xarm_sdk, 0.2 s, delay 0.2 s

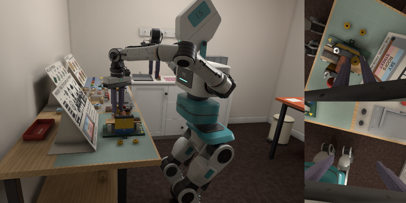R 262 -217 1082, 0 0 -100, 0 -100 0, 128. L 548 131 978, 0 0 -100, 88 48 0, 26. Base. Camera 677 1054 1327, -30 -90 -31, -95 29 5
right.set_servo_cartesian([261.5, -216.5, 1081.7, -179.9, 0.0, -0.1])
right.set_gripper_position(850)
left.set_servo_cartesian([547.6, 131.2, 977.8, -179.9, -0.2, 118.4])
left.set_gripper_position(176)
base.move(0.0, 0.0, 0.0)

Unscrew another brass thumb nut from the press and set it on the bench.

right.set_servo_cartesian([261.4, -216.5, 1081.8, -179.9, 0.0, -0.1])
left.set_servo_cartesian([547.4, 131.4, 983.7, -179.9, -0.2, 118.5])
left.set_gripper_position(1)
